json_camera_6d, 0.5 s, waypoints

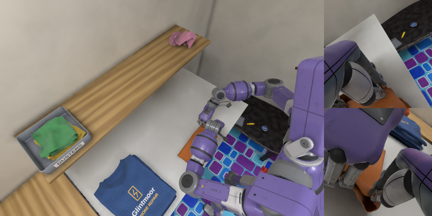R 269 108 1094, -1 63 78, -68 57 -47, 0, tips 15 42 124, 21 49 125, 4 47 124, -13 47 122. L 336 157 1062, 2 60 80, -62 63 -46, 0, tips 12 -35 124, 21 -48 125, 4 -49 126, -13 -47 122. Base. Camera 1826, 0 -56 -83
{"right": {"position": [0.269, 0.108, 1.094], "rotation": [0.736, 0.532, -0.420, -0.677, 0.568, -0.468], "gripper": 0.000, "thumb": [0.015, 0.042, 0.124], "index": [0.021, 0.049, 0.125], "middle": [0.004, 0.047, 0.124], "ring": [-0.013, 0.047, 0.122]}, "left": {"position": [0.336, 0.157, 1.062], "rotation": [0.781, 0.489, -0.388, -0.624, 0.631, -0.461], "gripper": 0.000, "thumb": [0.012, -0.035, 0.124], "index": [0.021, -0.048, 0.125], "middle": [0.004, -0.049, 0.126], "ring": [-0.013, -0.047, 0.122]}, "base": [0.000, 0.000, 0.000]}

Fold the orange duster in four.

{"right": {"position": [0.258, 0.112, 1.075], "rotation": [0.735, 0.532, -0.421, -0.678, 0.566, -0.469], "gripper": 0.000, "thumb": [0.021, 0.085, 0.097], "index": [0.018, 0.023, 0.111], "middle": [0.005, 0.035, 0.117], "ring": [-0.013, 0.048, 0.122]}, "left": {"position": [0.327, 0.161, 1.043], "rotation": [0.781, 0.488, -0.390, -0.625, 0.630, -0.462], "gripper": 0.000, "thumb": [0.021, -0.078, 0.100], "index": [0.018, -0.022, 0.110], "middle": [0.006, -0.035, 0.117], "ring": [-0.013, -0.047, 0.122]}, "base": [0.000, 0.000, 0.000]}
